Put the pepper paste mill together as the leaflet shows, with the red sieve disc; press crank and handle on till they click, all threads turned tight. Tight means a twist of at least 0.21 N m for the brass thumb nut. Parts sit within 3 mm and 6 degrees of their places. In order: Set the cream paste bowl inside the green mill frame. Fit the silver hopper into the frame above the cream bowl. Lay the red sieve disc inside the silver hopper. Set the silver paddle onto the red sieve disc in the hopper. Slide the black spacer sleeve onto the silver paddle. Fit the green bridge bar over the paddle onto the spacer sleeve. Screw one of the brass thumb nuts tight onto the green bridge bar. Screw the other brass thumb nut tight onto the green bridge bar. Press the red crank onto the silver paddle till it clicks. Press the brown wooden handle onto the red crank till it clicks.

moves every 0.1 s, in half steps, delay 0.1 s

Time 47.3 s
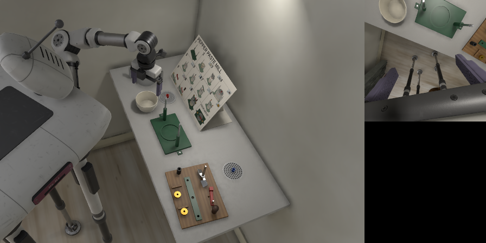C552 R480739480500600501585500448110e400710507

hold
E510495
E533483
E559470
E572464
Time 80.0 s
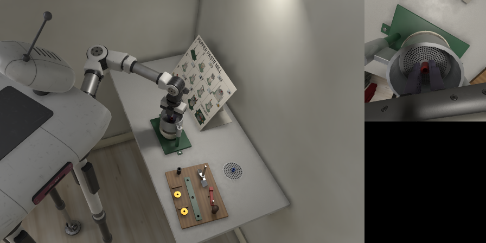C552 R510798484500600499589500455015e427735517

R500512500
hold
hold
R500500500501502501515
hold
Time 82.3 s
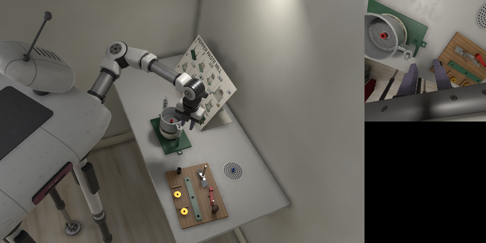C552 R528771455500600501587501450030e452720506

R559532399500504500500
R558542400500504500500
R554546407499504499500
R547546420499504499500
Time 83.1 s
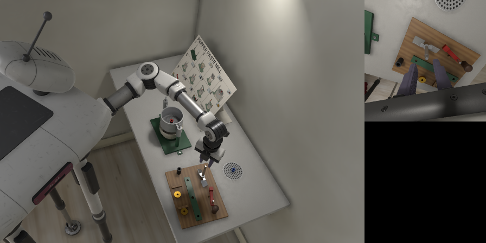C552 R547787422500600500584500445030e484726485

R501504499501502499500
hold
R500500500500500500500
hold
R500502503
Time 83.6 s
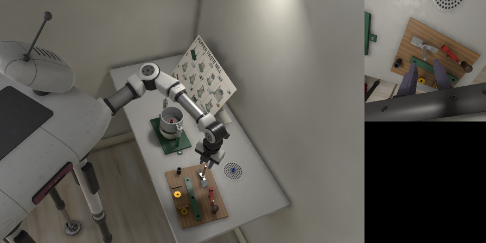C552 R547787421500600500583500445030e485726485

R500512503
R503528503
R503546503500498500500
R503558503
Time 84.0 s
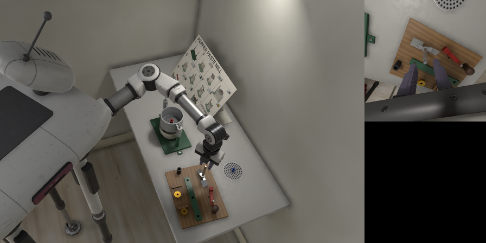C552 R548792422500600500584500445030e485728485

R503552503
R501538501
R500524500
R500512500
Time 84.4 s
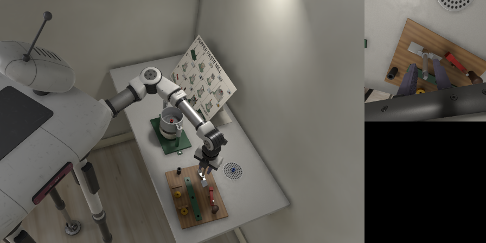C552 R548802422500600500584500446030e486733486

R500504500
hold
R500500500499500501470
hold
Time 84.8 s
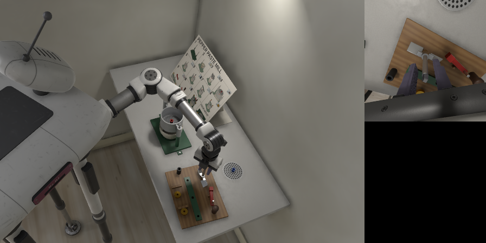C552 R548803422500600500584500446030e486734486

hold
hold
hold
hold
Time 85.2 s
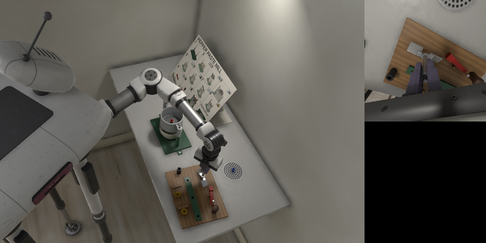C552 R548803422499600499584500446009e486734486

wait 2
R500486500
R500470500
R500454500
R499442501
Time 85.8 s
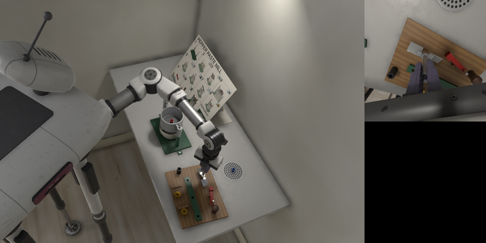C552 R548800422499600499584500446009e486733486

R493434510
R485430521500498500500
R477426536
R468422550500498500500
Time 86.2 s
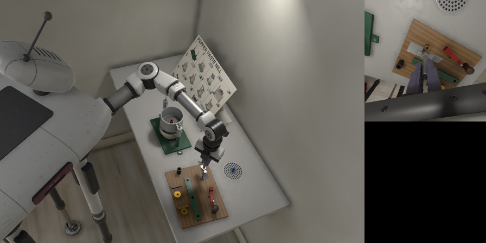C552 R546786424500600499584500446009e483726487

R461420563500496500500
R454420573500496500500
R452422579500496500500
R450424580501496501500
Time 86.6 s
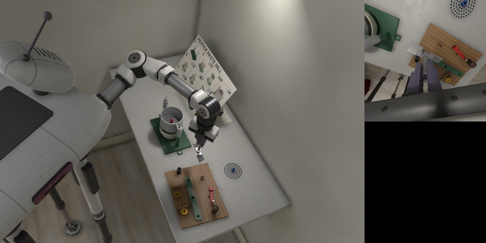C552 R538768438500600499586499448009e470718495

R450430583501496501500e423470531
R450434586500496500500
R446442590500496500500
R444452593501496501500
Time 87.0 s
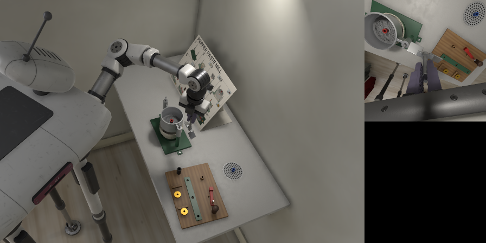C552 R527753456501600500587499451009e453712503

R444472596501496501500
R445500594500496500500
R456548577500496500500
R470586554
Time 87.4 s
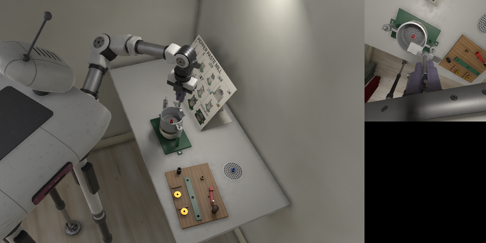C552 R515747476501600500589499454009e435714509

R483602529
R492598514
R497574506
R500548503
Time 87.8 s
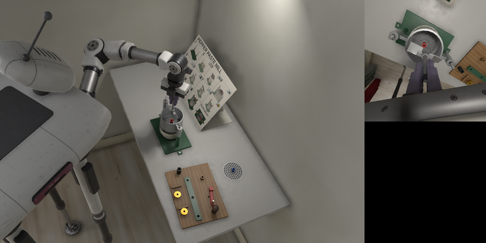C552 R510767484500600500589500454009e427725515

R500526500
R501512499500498500500
R500504500
hold
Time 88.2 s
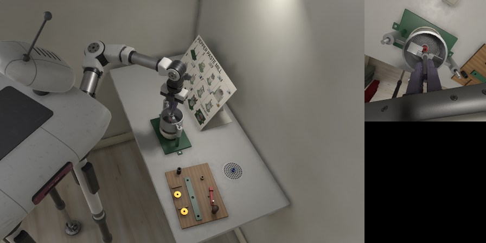C552 R510774484501600500589499455009e427729516

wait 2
R500502500
R501506501
R503508503499502501500
R503510503
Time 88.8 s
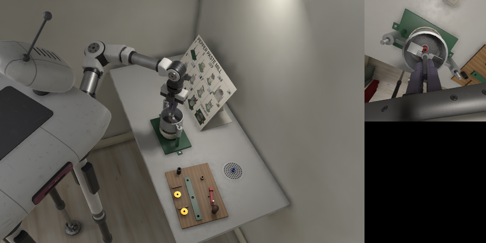C552 R510775484500600500589500455009e427729516

R500510503
R501510501
R500510500
R500512500
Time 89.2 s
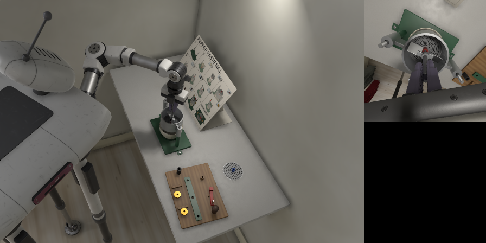C552 R510777485500600499589500454009e427730516

R500512500
R500510500
R500510500
R500512500
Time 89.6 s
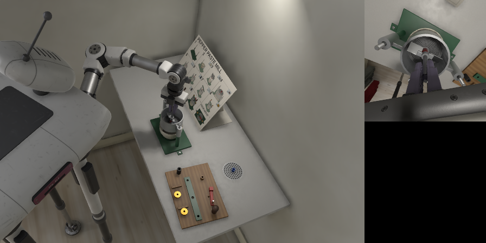C552 R510780485500600499589500454009e427731517

R500512497
R500510497
R500508500
hold
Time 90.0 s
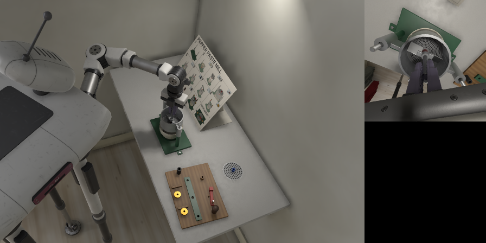C552 R510782484500600499589500454009e427733517

R500504500
hold
hold
R500500500
hold
hold
hold
R500500500500500500517
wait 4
